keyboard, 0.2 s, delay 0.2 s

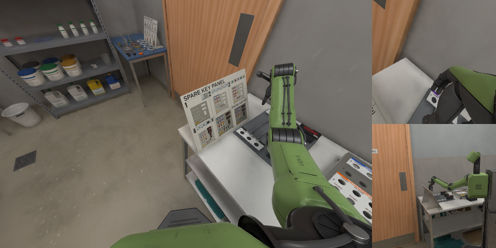R 455 446 554, 0 100 -3, 75 2 66, 55, tips 15 12 125, 23 82 126, 6 82 125, -10 40 66. Base. Camera 580, 0 76 65, 100 0 0

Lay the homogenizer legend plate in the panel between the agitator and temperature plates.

> d37 f17 s6 e3 x1
